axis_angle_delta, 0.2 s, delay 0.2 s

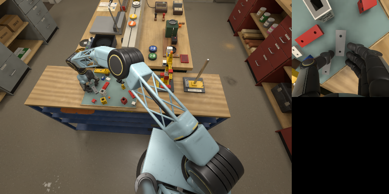R 439 805 851, -1 -1 -100, -79 61 0, 36, tips 0 -31 176, 30 28 178, 0 28 178, -30 28 178. Base. Camera 3 222 1703, 47 13 -87, 28 -96 0

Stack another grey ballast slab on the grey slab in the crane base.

position: 0.0 -0.1 -0.2; rotation: -0.57 -0.68 -0.46 0.1; gripper: 1.2; thumb: 0.0 0.8 0.0; index: 0.0 -0.7 0.0; middle: 0.0 -0.8 0.0; ring: 0.0 -0.8 0.0
base: 0.0 0.0 0.0
